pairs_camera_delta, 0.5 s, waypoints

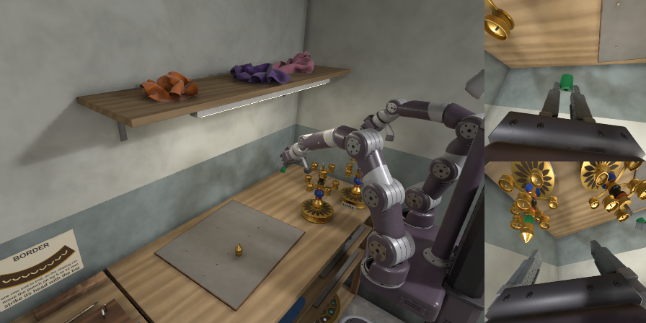R 531 -106 1325, -35 49 80, -83 22 -50, 94. L 189 18 1342, -32 42 85, -89 18 -42, 23. Base. Camera 843, 2 -90 -43

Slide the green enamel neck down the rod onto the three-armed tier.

R: position x=+0 y=+0 z=+0 rotation rx=+0.1 ry=+0.0 rz=+0.0 | L: position x=+138 y=-52 z=-52 rotation rx=-0.2 ry=+11.5 rz=+5.3 grip=-23 | base forward=+0 left=+0 turn_left=+0.0
